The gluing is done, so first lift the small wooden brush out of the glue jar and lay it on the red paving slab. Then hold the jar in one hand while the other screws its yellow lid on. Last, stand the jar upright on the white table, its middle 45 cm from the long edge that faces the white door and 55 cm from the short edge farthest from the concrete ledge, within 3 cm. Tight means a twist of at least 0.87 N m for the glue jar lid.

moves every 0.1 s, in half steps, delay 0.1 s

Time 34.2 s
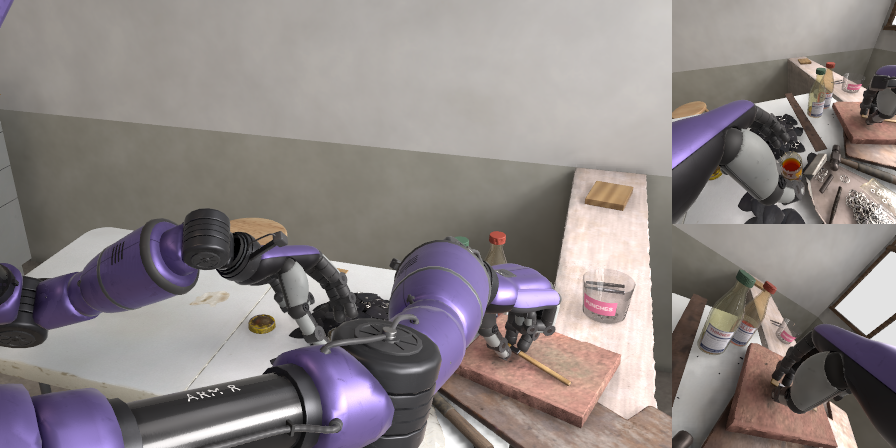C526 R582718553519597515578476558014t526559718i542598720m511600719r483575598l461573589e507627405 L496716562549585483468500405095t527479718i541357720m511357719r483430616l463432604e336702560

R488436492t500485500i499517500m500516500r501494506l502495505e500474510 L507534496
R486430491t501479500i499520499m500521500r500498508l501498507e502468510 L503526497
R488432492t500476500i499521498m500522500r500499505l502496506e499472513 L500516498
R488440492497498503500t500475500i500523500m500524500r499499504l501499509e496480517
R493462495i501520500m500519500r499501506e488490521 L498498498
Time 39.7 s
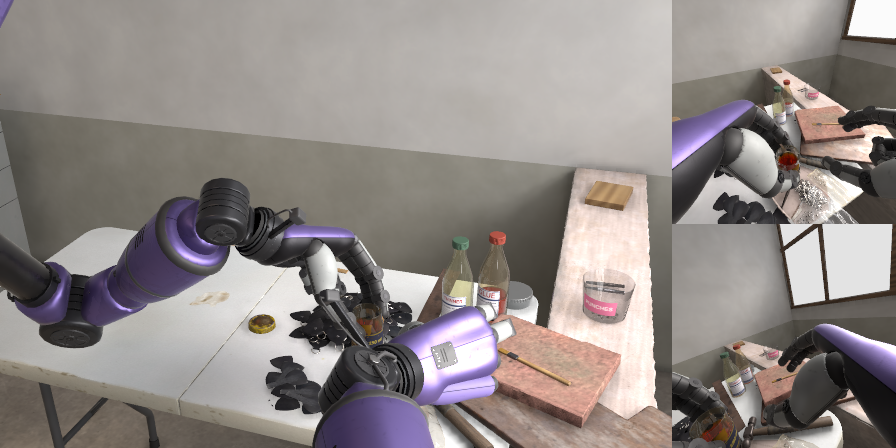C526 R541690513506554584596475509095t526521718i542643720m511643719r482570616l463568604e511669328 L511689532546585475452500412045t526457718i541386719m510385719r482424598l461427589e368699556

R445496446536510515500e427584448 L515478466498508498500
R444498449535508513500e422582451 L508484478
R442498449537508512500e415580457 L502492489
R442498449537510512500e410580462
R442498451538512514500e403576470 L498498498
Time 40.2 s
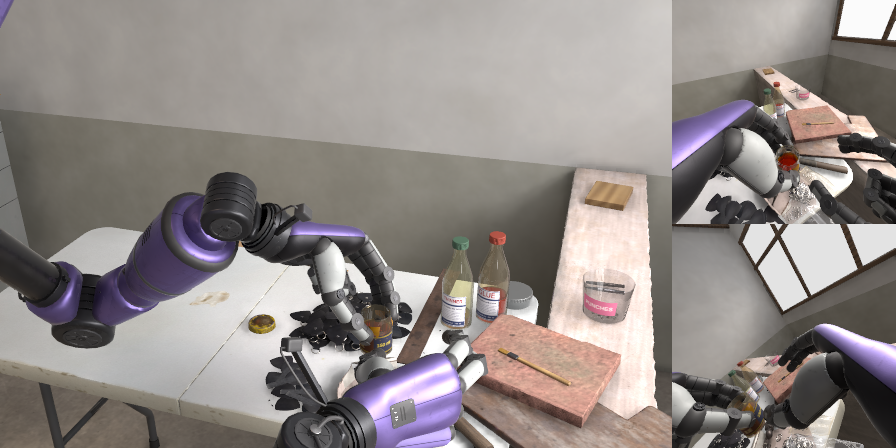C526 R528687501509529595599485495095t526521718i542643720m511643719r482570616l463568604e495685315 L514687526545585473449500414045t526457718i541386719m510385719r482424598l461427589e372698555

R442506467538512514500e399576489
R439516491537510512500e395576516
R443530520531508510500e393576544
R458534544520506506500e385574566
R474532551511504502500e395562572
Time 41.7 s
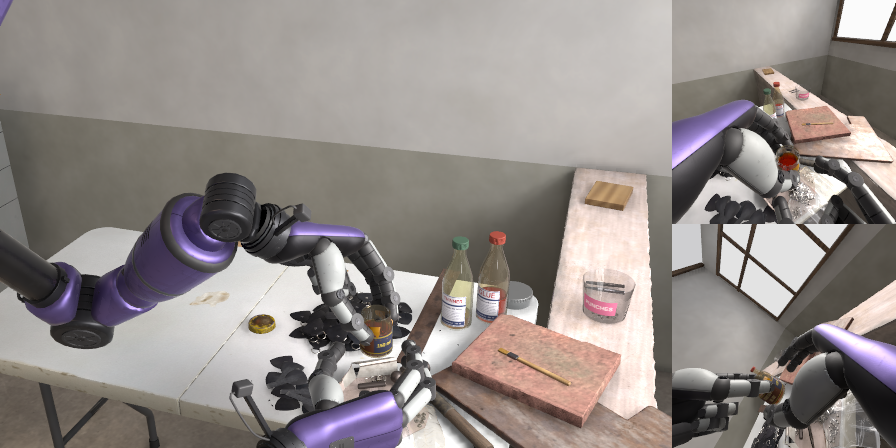C526 R512694512515500599599500485095t526521718i542643720m511643719r482570616l463568604e446716328 L514686526546585473449500414045t527457718i541386719m510385719r482424598l461427589e372698554

R504496548498502498500e510498563
R504498538e513494552
R501498524498502498500e512494536
hold
hold
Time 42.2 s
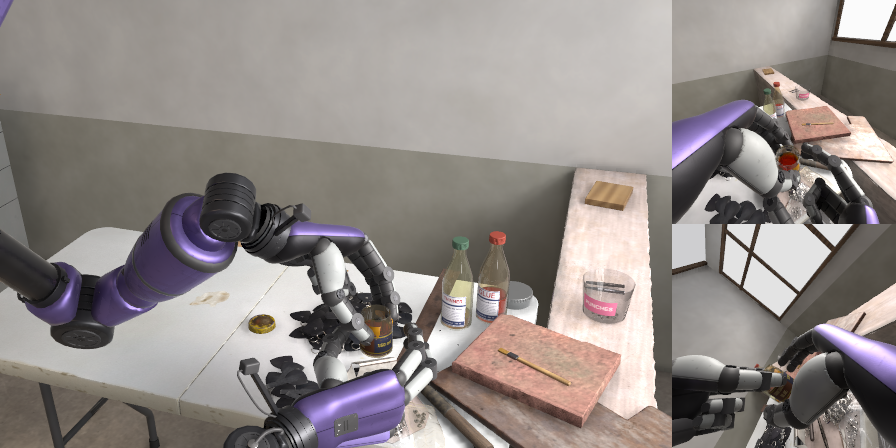C526 R514694522516501599599498484095t526521718i542643720m511643719r482570616l463568604e445716340 L514687526546585473449500414045t527457718i541386719m510385719r482424598l461427589e372698554

R498498498
hold
hold
hold
R500502500
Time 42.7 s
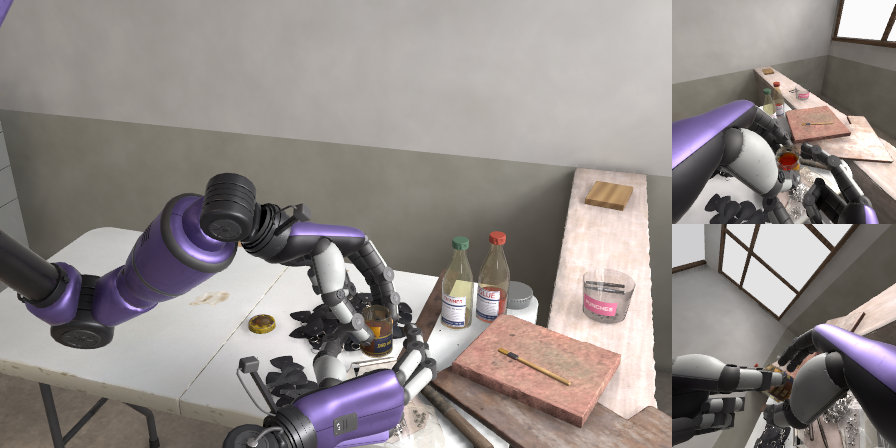C526 R514694522516501599599498484095t526521718i542643720m511643719r482570616l463568604e445716340 L514687526546585473449500414045t527457718i541386719m510385719r482424598l461427589e372698554

hold
hold
hold
Rt500504500i500496500m500496500
R498498498t500505500i500495500m500495500
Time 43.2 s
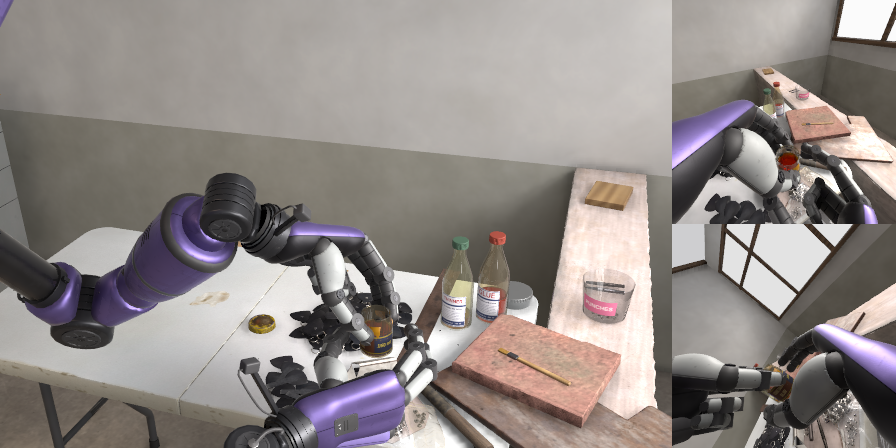C526 R514694522516501599599498484094t526522718i542642720m511642719r482570616l463568604e445716340 L514686526546585473449500414045t527457718i541386719m510385719r482424598l461427589e372698555

Rt500505500i500495500m500495500
Rt500504500i500495500m500495500
Rt500504500i500495500m500495500
Rt500504500i500495500m500495500
Rt500504500i500494500m500495500 Lt503468492i498516496
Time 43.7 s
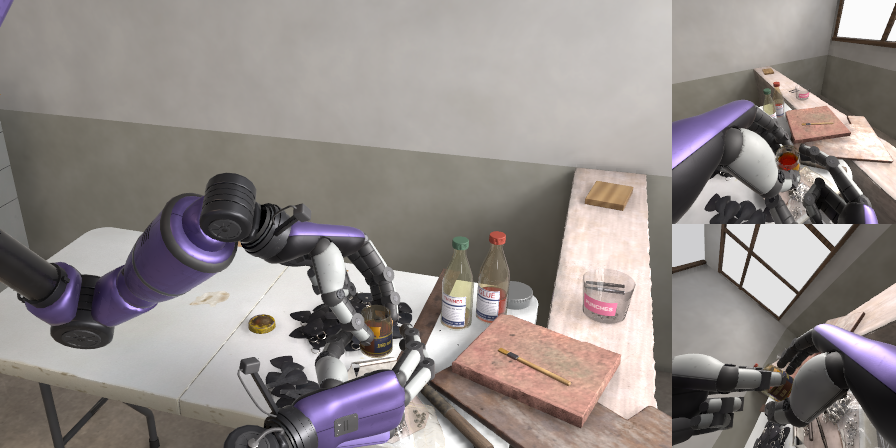C526 R514694522516501599599498484078t526529718i542633720m511633719r482570616l463568604e445716340 L514687526546585473449500414045t527457718i541386719m510385719r482424598l461427589e372698554

Rt500504500i500494500m500495500
Rt500504500i500494500m500495500
Rt500504500i500494500m500495500
Rt500505500i500494500m500495500
Rt500505500i500494500m500495500
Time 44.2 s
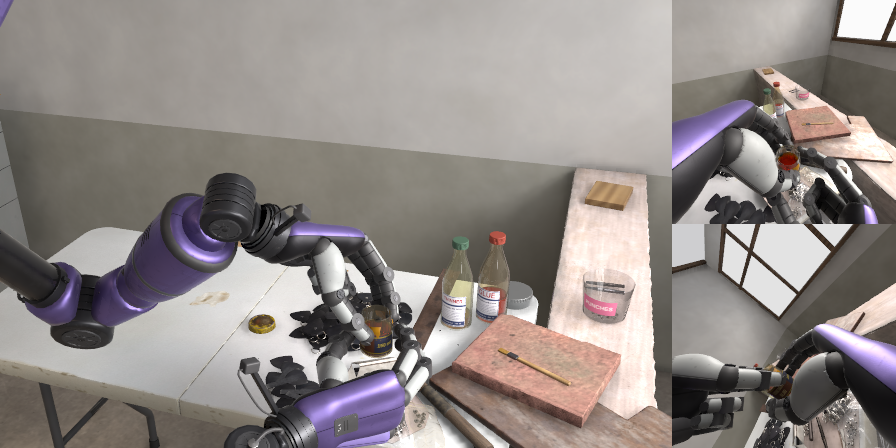C526 R514694522516501599599498484065t526534718i542624720m511626719r482570616l463568604e445716340 L514687526546585473449500414045t527456718i542386720m510385719r482424598l461427589e372698554

Rt500505500i500494500m500495500
Rt500505500i500499500m500495500
Rt500505500m500495500
Rt500505500m500501500
Rt500510498i499492498m500495498r500500498l500500498
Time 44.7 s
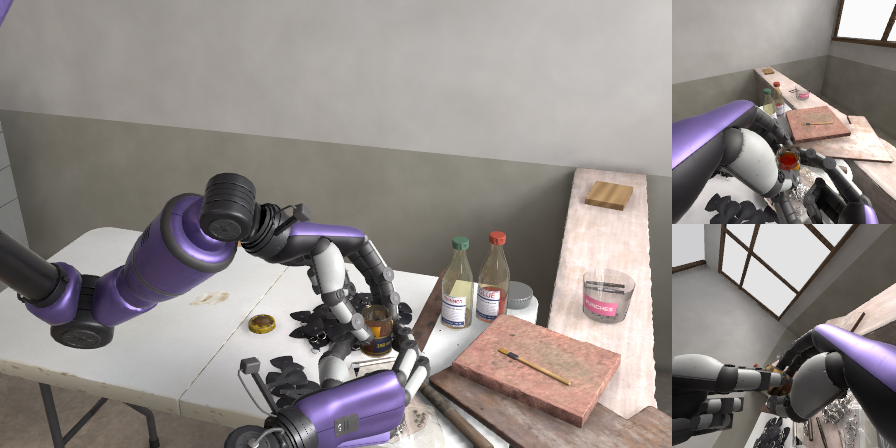C526 R514694522516501599599498484054t527541718i542621720m511620720r482570616l463568604e445716340 L514686526545585473449500414045t527456718i542386720m510385719r482424598l461427589e372698555

Rt501521495i498486497m499490496r500500495l501500495
Rt502529492i498482496m499484495r500500495l501501495
Rr500500495l502501496
Rt503529493i498483496m499484495r500501495l501501496
Rr500501495l501501496
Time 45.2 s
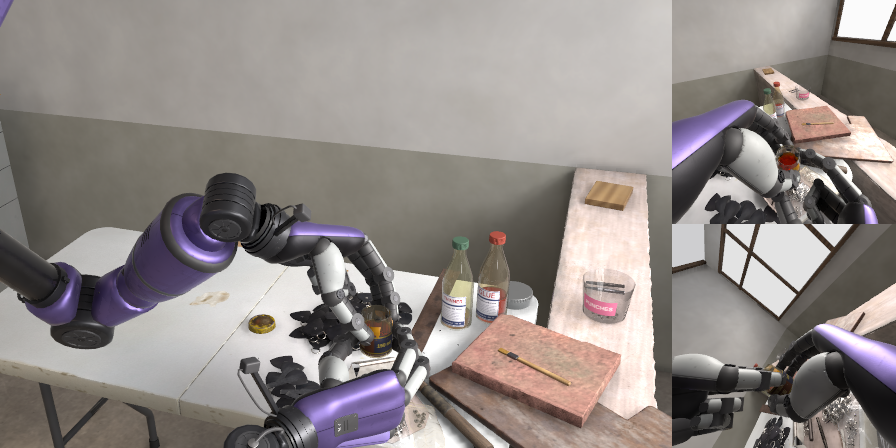C526 R514694522516501599599498484050t526543717i542619719m511619719r483570609l463569599e445716340 L514687526546585473449500414045t527456718i542386720m510385719r482424598l461427589e372698554

Rr500501495l500501496
Rm500485495r500501495l500501496 Lt502476494i498513497m500509497
Lt501492498i499504499m500503499
Rr499501496l500501496 Lt500501500i500499500m500499500l500500501
Lt500502500i500498500m500498500l500500501
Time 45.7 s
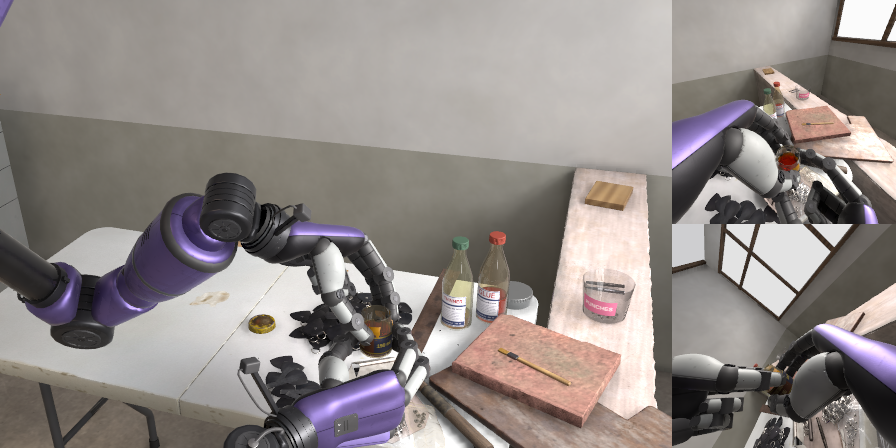C526 R514694522516501599599498484050t526543718i542619719m511619719r483571601l462571592e445716340 L514686526546585473449500414047t527458718i542385720m510384719r482424598l461427589e372698554

Rr499502497l500502497 L498498498t500502500i500497500m500497500l501500500
Lt500503500i500496500m500496500l501500500
Rr500503498l500501499 Lt500510500i500486500m500488500r501504505l501503506
Lt500517499i500480499m500481500r500502505l501501506
Lt500512499r500503511l502504510
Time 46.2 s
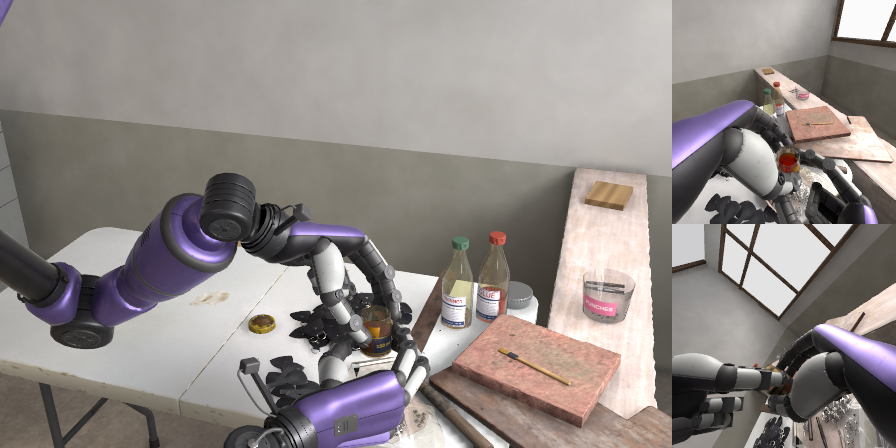C526 R514694522516501599599498484050t526543718i542618719m511619719r483574598l461573589e445716340 L514686526546585473449500414065t526466718i542374720m510374719r483427601l461429592e372698555

Lt500505500r500501507l501501506
Li500498500r500501504l500500505
Lr500500504l501500503
L498494498l501500503
L494474501r500500504
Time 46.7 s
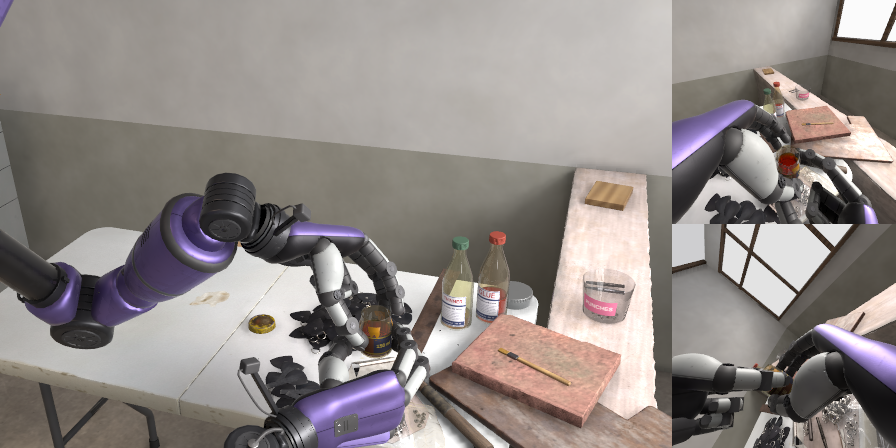C526 R514694522516501599599498484050t526543718i542618719m511619719r483575598l461573589e445716340 L513686526546585473449500414086t526474718i542362719m510362719r483428612l462431602e372698555

L489452504r500501503l501501502
L484432510
L477428517503502503500r500501502
L465444538506504509500e523460542
L452470561511506514500
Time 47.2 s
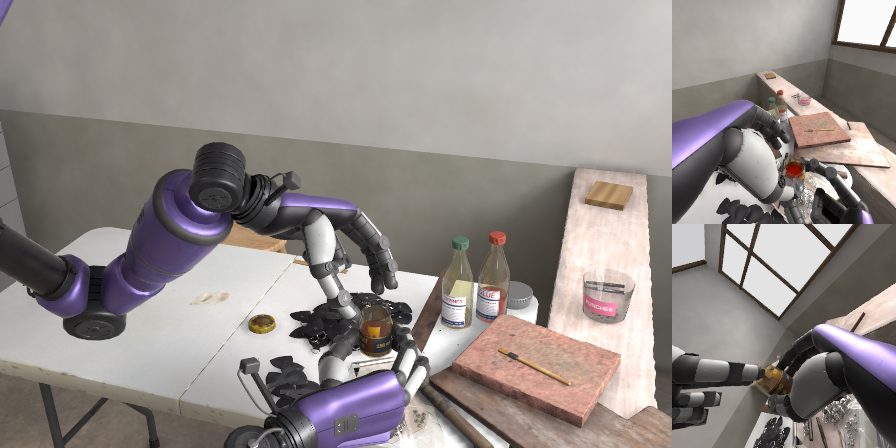C526 R514694522516501599599498484050t526543718i542618719m511619719r483575598l461573589e445716340 L508672531544586474449501414086t526474718i542362719m510362719r483430616l463432604e378692559

L445494577512508518500
L443510580512510518500
L443520578512508518500
L441526576512506518500e448476554
L440530574512506516500
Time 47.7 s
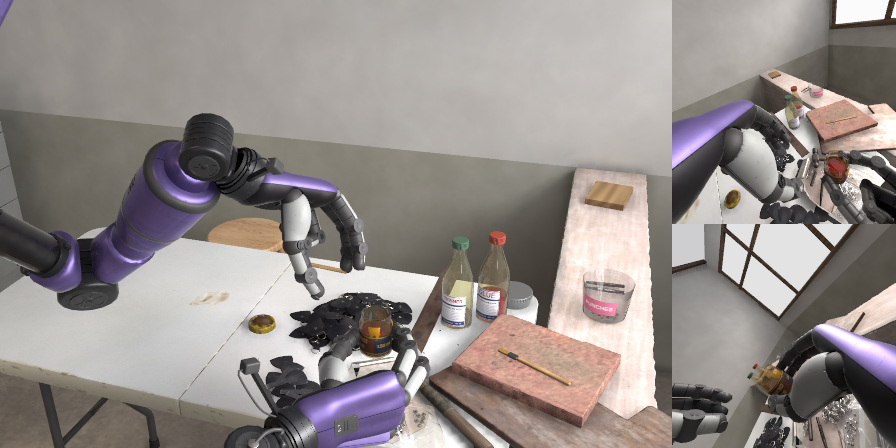C526 R514694522516501599599498484050t526543718i542618719m511619719r483575598l461573589e445716340 L493676552528594482442501419086t526474718i542362719m510362719r483430616l463432604e365685575

L442536572511506514500
L443542569511504512500
L443544569511502512500
L443544568511502512500
L443544568509504512500
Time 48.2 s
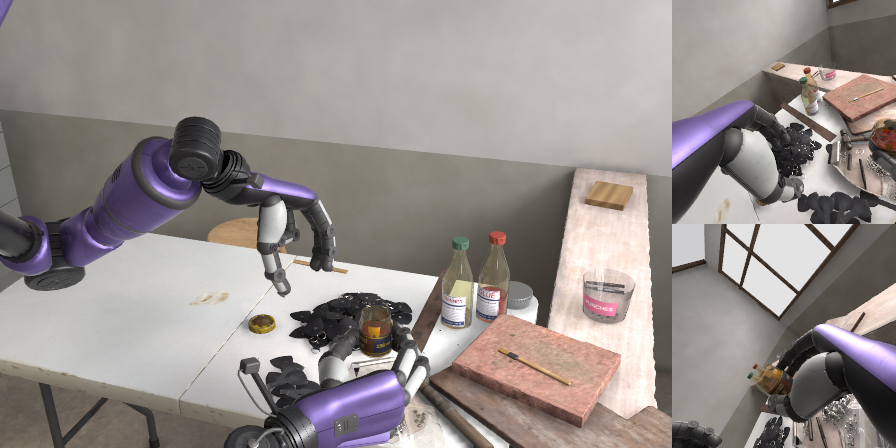C526 R514694522516501599599498484050t526543718i542618719m511619719r483575598l461573589e445716340 L478686570517598488438502422086t526474718i542362719m510362719r483430616l463432604e348682583

L443544568509504512500e436476528
L443546568510504510500
L443546569510502510500
L442548566510502510500
L451554558508502510500
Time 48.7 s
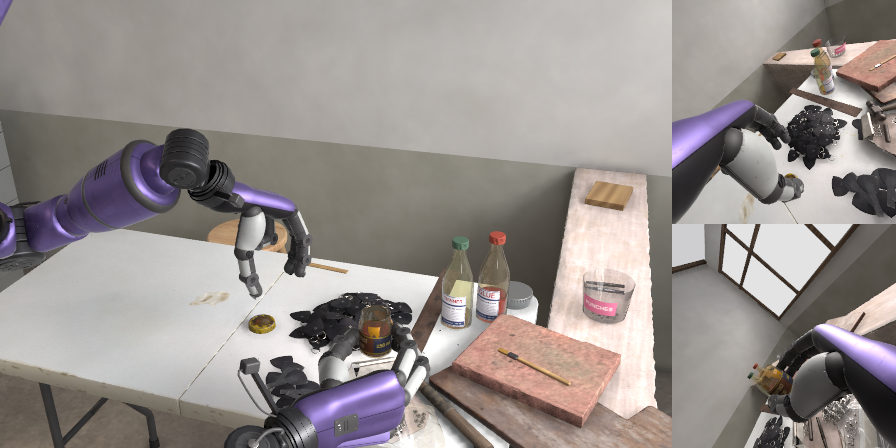C526 R514694522516501599599498484050t526543718i542618719m511619719r483575598l461573589e446716340 L463699589507600496434501425086t526474718i542362719m510362719r483430616l463432604e326676590

L459560546508502509500
L472562531
L483560518505500503500
L489552506
L494538501
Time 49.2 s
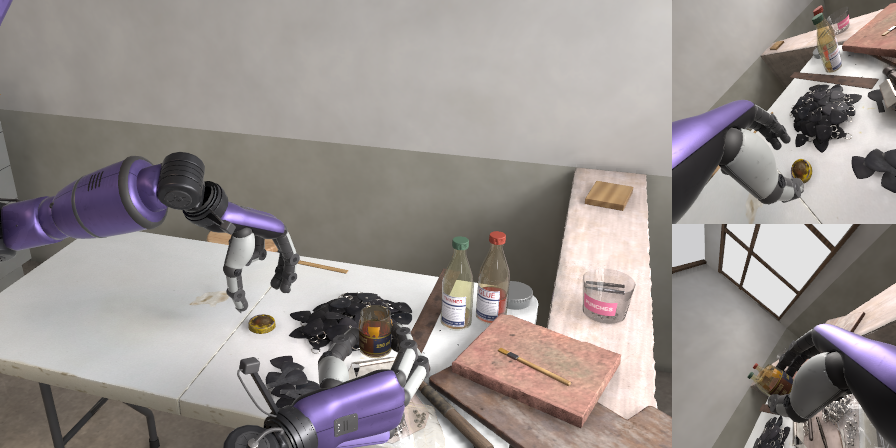C526 R514694522516501599599498484050t526543718i542618719m511619719r483575598l461573589e445716340 L455717599500600500432500427086t526474718i542362719m510362719r483430616l463432604e311673590

L498520498
hold
hold
hold
L497508497t500496500i500504500m501504500
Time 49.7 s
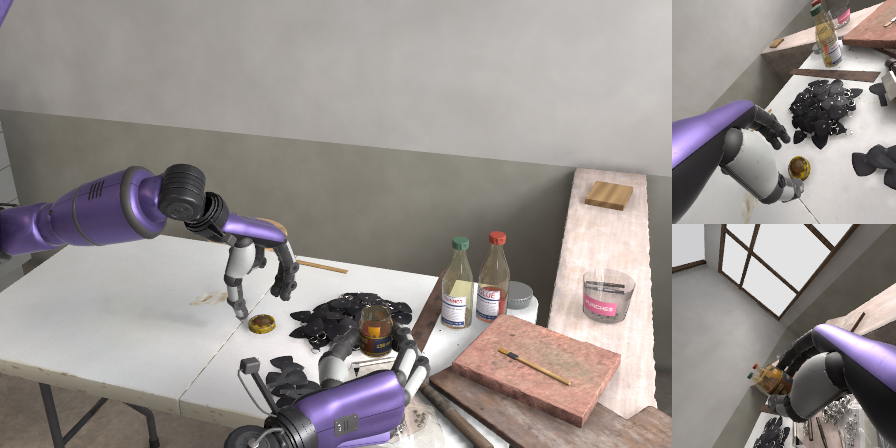C526 R514694522516501599599498484050t526543718i542618719m511619719r483575598l461573589e445716340 L455719599500600501432501427086t526474718i542362719m510362719r483430616l463432604e311674589

L497518497500498498500t500488500i500512500m501512500
L497522497t500488500i500512500
L498516498t500489500i500512500m500512500
L498510500502500500500t500490500i500505500m500505500e518506498
L498510498i500505500m500505500
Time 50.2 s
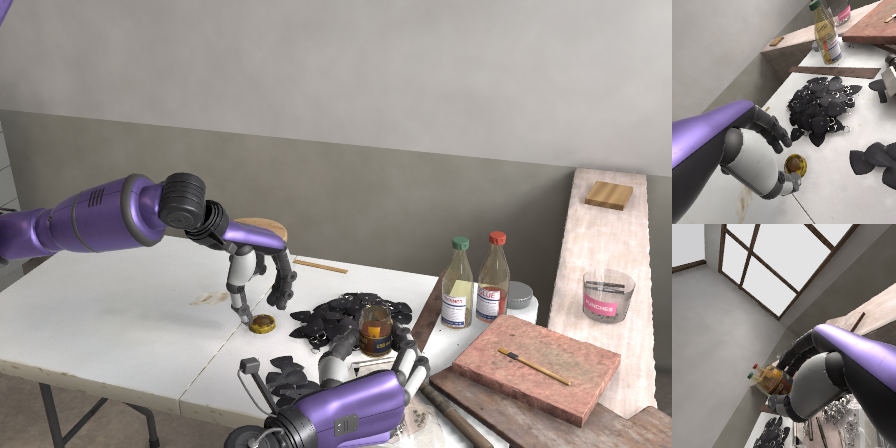C526 R514694522516501599599498484050t526543718i542618719m511619719r483575598l461573589e445716340 L455724599501600501433501426055t527459718i542378719m511378719r483430616l463432604e309676588

L498508498t500497500i500504500m500504500
L496508499t500499499i500501500m500501500
L498506500t500492498i499504499m500504499r500499496l500500497
L498506498t500498500i500501500m500501500r500500499l500500499
L498506498t500494499i500503499m500503499r500500497l501500497
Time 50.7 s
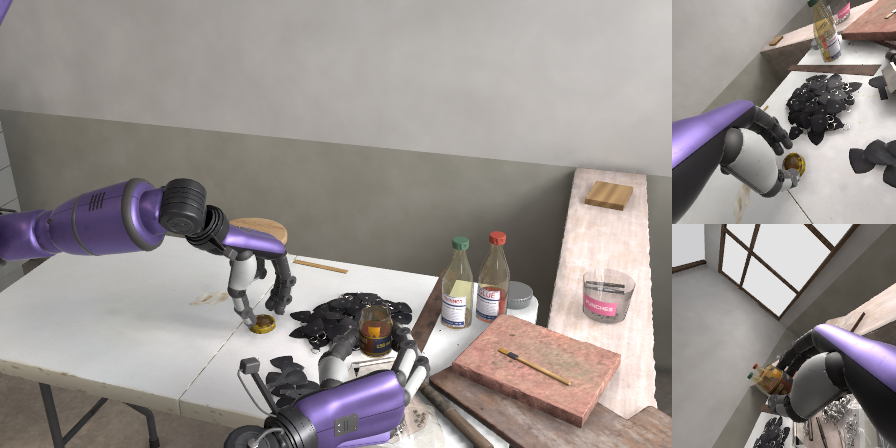C526 R514694522516501599599498484050t526543718i542618719m511619719r483575598l461573589e445716340 L455727599501600501433501426042t527451717i541382719m511382719r483429613l462432603e309676587

L496504499t500491498i500505499m499505499r500500495l501499496
L496504499t500503501i500499501m500499501r500500502l500500502
Lm500498501l500500503
L498502500t499510502i500497501r500500504
Lr500500501l501500501
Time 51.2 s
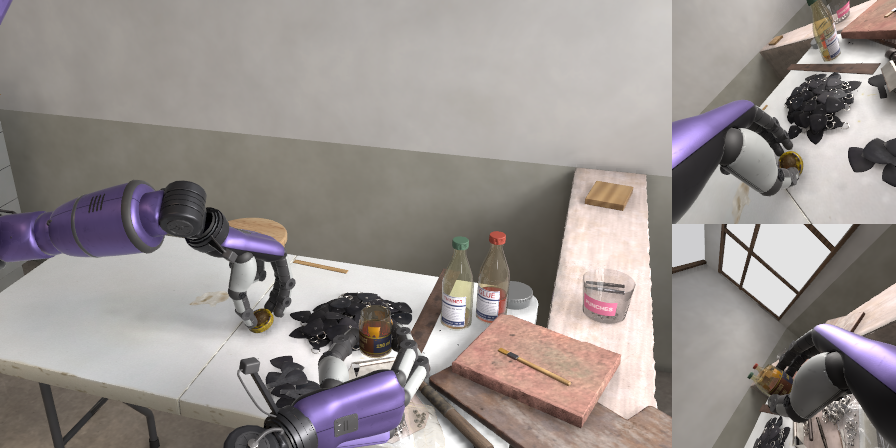C526 R514694522516501599599498484050t526543718i542618719m511619719r483575598l461573589e445716340 L455728599501600501433501426044t527453718i541382720m511382719r483430615l462431604e309676587

Lt500501500
hold
hold
L498500498
L498502498
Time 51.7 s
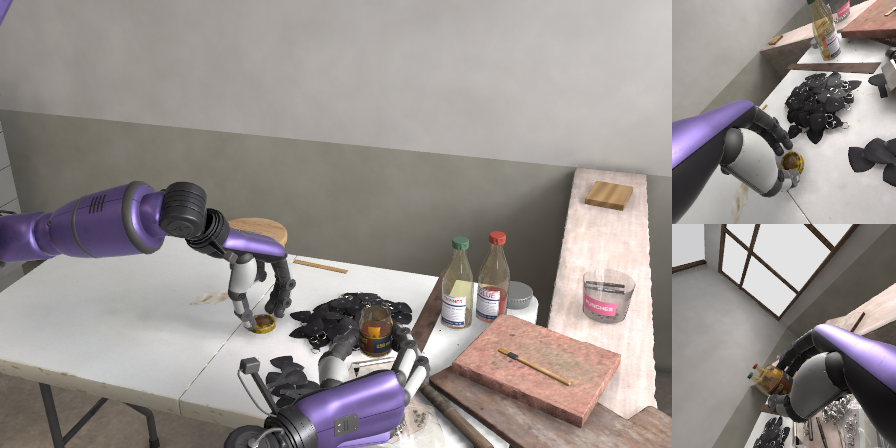C526 R514694522516501599599498484050t526543718i542618719m511619719r483575598l461573589e445716340 L455728599501600501433501426047t526455718i541382719m511382719r483430615l463432604e308676587

hold
hold
hold
Lt500495500i500505500m500505500
hold
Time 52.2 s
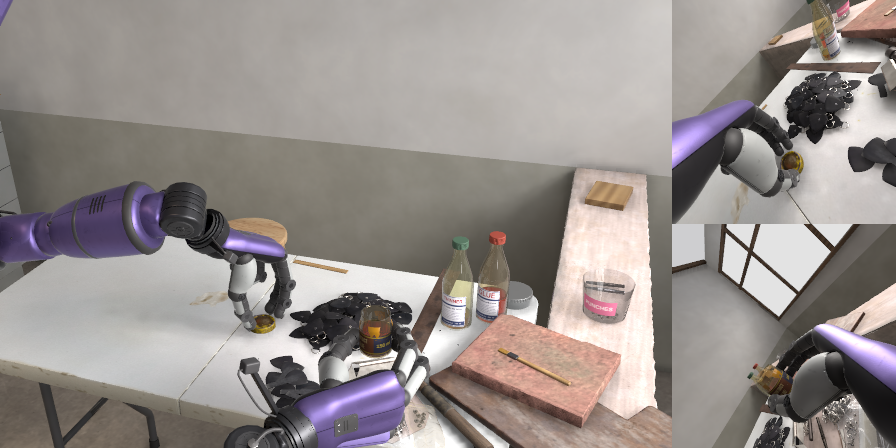C526 R514694522516501599599498484050t526543718i542618719m511619719r483575598l461573589e445716340 L455728599501600501433501426045t526454718i541383720m511383719r483430615l463432604e309677587

Lt500495500i500505500m500505500
Lt500494500i500505500m500500499
Li500505500
Lt500493500i500506500
Lt500492499i500507499
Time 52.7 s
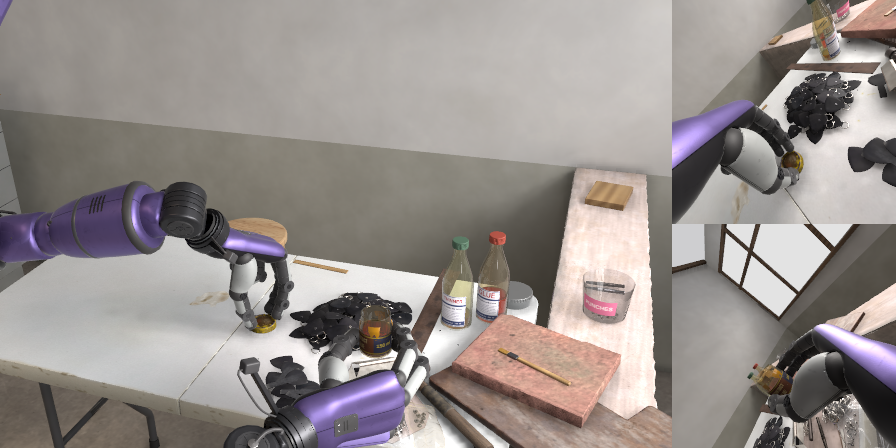C526 R514694522516501599599498484050t526543718i542618719m511619719r483575598l461573589e445716340 L455728599501600501433501426038t526451719i542390720m511384719r483430615l463432604e309676587

Lt501491499i500507499m500500501
Lt501491499i500503500m500499501
Rt504530492m499485495r499501500 Li499502499
Lt500499499i499503499m500501499
Lt501495498i499505499m500503499r500500499l500500499
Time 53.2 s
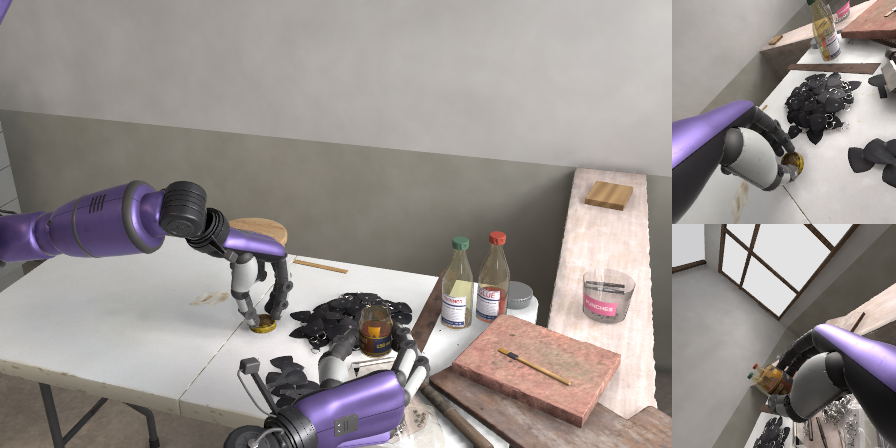C526 R514694522516501599599498484050t526543717i542618719m511619719r482575598l461573589e445716340 L455728599501600501433501426030t526444718i542392720m511384719r483430615l463432604e309676587

Lt501493498i499506499m500504499r500499495l500499496
Lt501491498i499506498r500500495l501499495
Lt501490498i499506498m500503499r500500495l501499496
Lt501489498i499507498m500504499r500500495l501499496
Lt501489497r499499495l501499496
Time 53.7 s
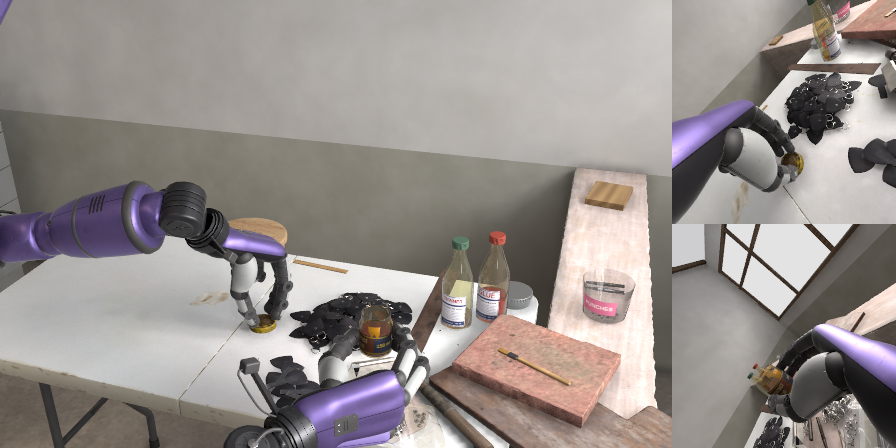C526 R514694522516501599599498484050t526543717i542619719m511619719r482575598l461573589e445716340 L455728599501600501433501426029t526445718i542393720m511385719r483429609l463430598e309676587

Lt501488497i498508498m500505498r499499495l501499496
Lr500499495l500499496
L496498499
L496486499r500499496l500499496
L496470499
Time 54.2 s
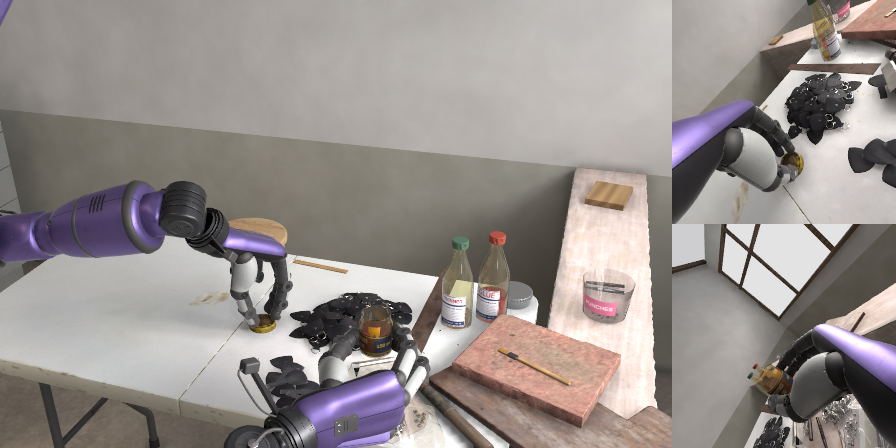C526 R514694522516501599599498484050t526543717i542619719m511619719r482575598l461573589e445716340 L455727599501600501433501426029t525445718i542394720m511385719r483428602l462428592e308676587

L498454500r499498497l500499497
L502444498
L503436493r499498498l500499499
L509428486r499497499
L519422473500500500500
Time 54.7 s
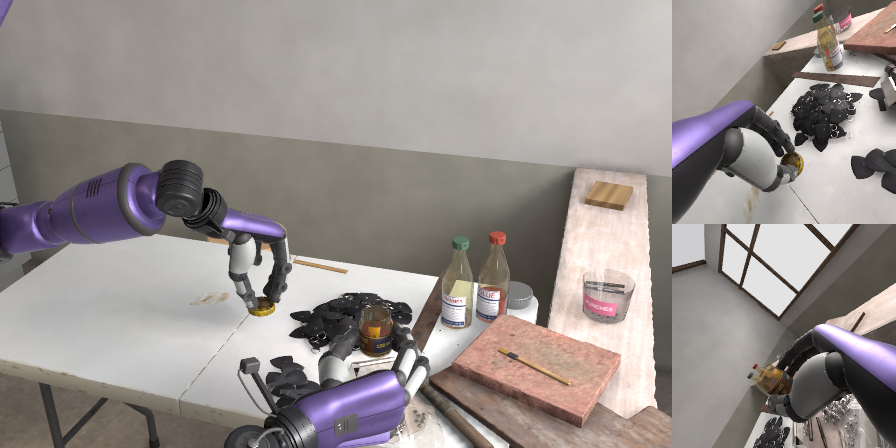C526 R514694522516501599599498484050t526543717i542619719m511619719r482575598l461573589e445716340 L456712597502600501433502426029t525445718i542394720m511385719r482426598l461427589e313674590

L530424459
L541428444502500500500e609512501
L547430435
L550432430502502498500
L550432430
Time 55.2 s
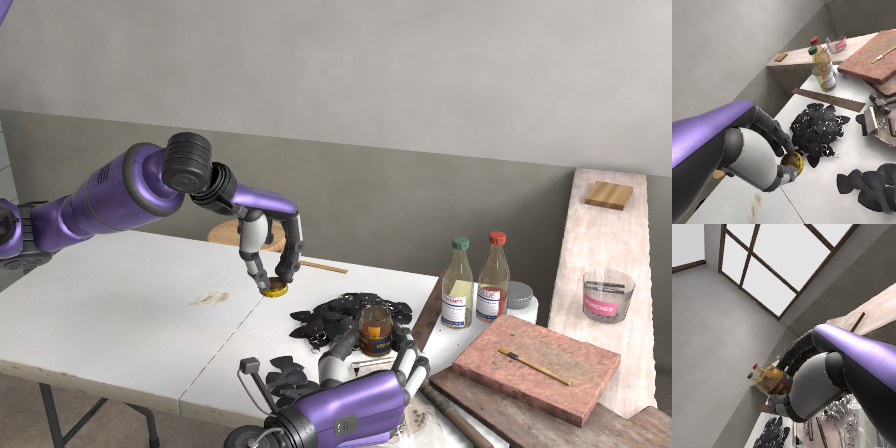C526 R514694522516501599599498484050t526543717i542619719m511619719r482575598l461573589e445716340 L467694583504600504434505425029t524445718i542394720m511385719r482425598l461427589e336676590

L550434430500502498500
L551434432502502498500
L550434430502502498500
L545438435500502498500
L538448447500504498500e583470494
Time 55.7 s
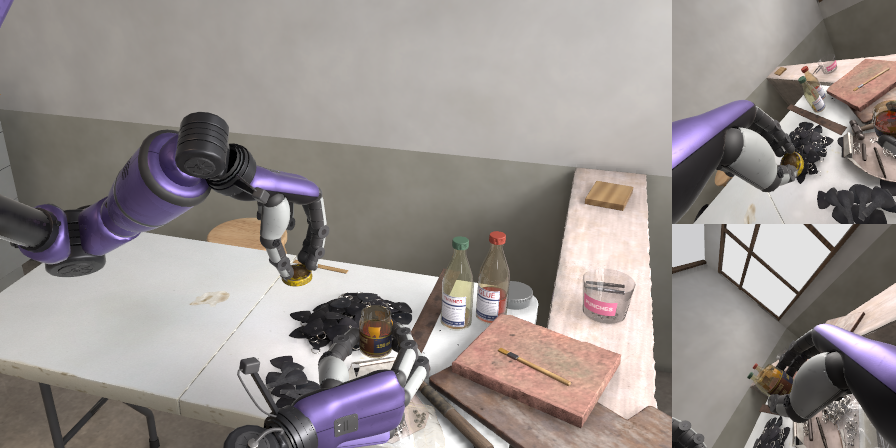C526 R514694522516501599599498484050t526543717i542619719m511619719r482575598l461573589e445716340 L480677565506600506434508425029t524445718i542394720m511385719r482425598l461427589e365676584

L533456454499504496500e557436529
L532458456e549412547
L535460452497502497500e552406542
L536460449e554406531
L540464440496502499500e563410519
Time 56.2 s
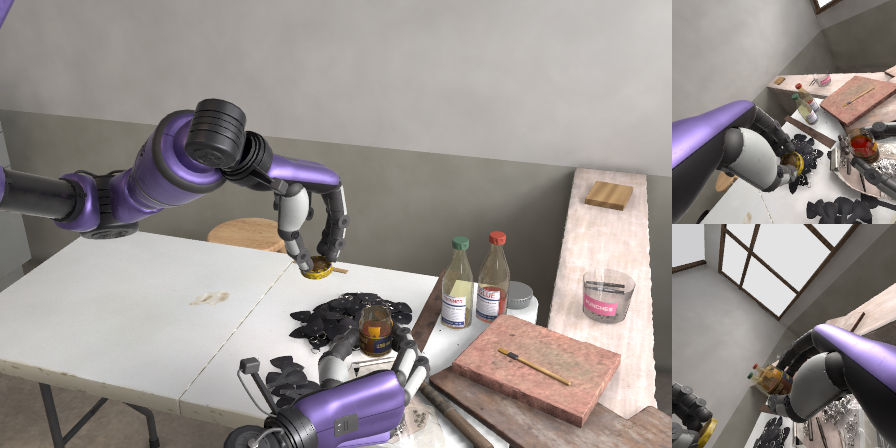C526 R514694522516501599599498484050t526543717i542619719m511619719r482575598l461573589e445716340 L490667553509599508434512426029t524445718i542394720m511385719r482425598l461427589e381654593

L546470431496502499500e573416505
L551482424e575432488
L551490426e571452477
L547498433e563470470
L540504440e552484468
